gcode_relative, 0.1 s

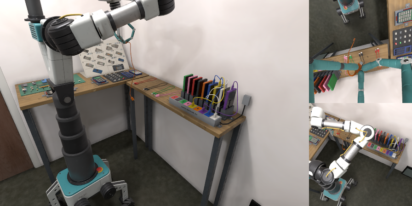R 416 18 1164, 21 -4 -98, 72 68 13, 8, tips 0 -12 167, 8 6 165, -7 6 165. Base. Camera -181 -922 1358, 58 66 -47, 75 -66 0

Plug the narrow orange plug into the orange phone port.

G91 G1 X3.0 Y6.9 Z13.9 A-1.1 B-0.9 C3.7 S0.3
